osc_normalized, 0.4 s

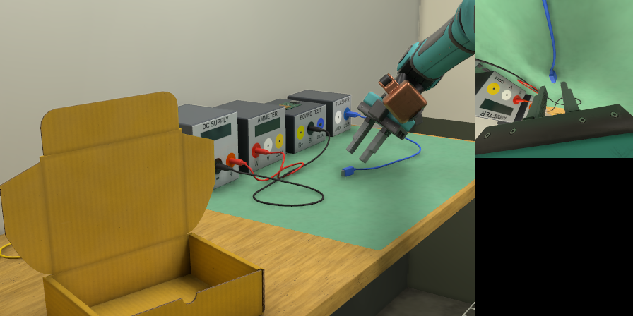R 564 -260 901, 31 53 -79, -94 4 -34, 28. Base. Camera -362 971 1340, 70 -66 -28, -69 -72 -2

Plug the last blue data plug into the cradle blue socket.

[-0.007, 0.011, -0.004, 0.000, 0.000, 0.000, 0.50, 0.000, 0.000, 0.000]
